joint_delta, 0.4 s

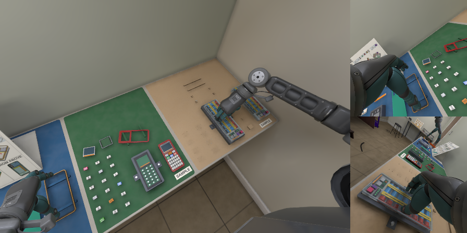R joints -15 56 -2 102 91 -76 -87, 351 -373 872, 0 0 -100, 0 100 0, 45, tips 15 17 125, 23 77 126, 6 77 125, -10 40 66. L joints -31 46 9 142 26 -71 32, 368 312 979, 0 1 -100, -100 0 0, 96, tips 15 12 123, 21 -106 124, 4 -106 125, -13 -107 122. Torso joints 452. Base. Camera 184 50 1499, 39 -30 -87, -51 -86 7

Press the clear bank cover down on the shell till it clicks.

R490509516517508496510501t499500499i500500500m500500499r500500500 L500500501500500500500500 B500500500
